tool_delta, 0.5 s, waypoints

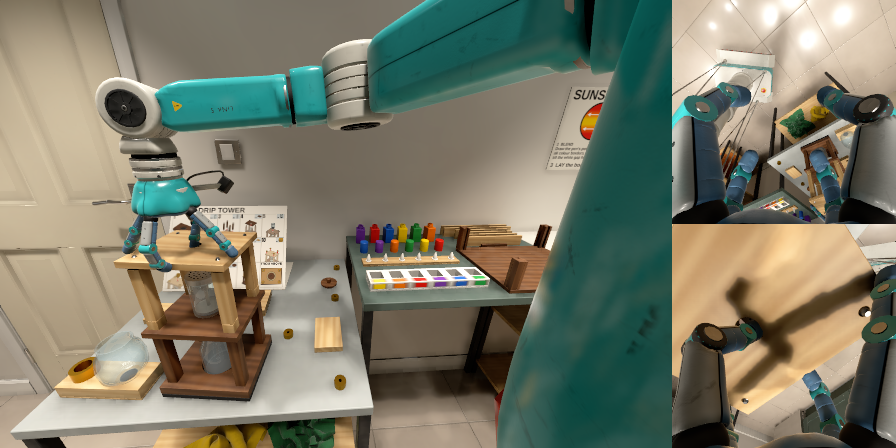R -258 175 334, -1 100 1, -5 1 -100, 52, tips 0 -32 123, 89 0 115, 0 33 123, -89 0 114. L -383 -41 -189, 0 100 0, -98 0 -18, 77, tips 0 45 123, 45 0 123, 0 -46 123, -46 0 123. Base. Head -50 20. Camera 486, 0 34 94, 100 0 0

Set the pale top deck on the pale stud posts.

R500500508500500500485t500524490i494500504m500466484r506500504 L500500501500501501501t500501500i500500500m500499500r500500500 B500500500
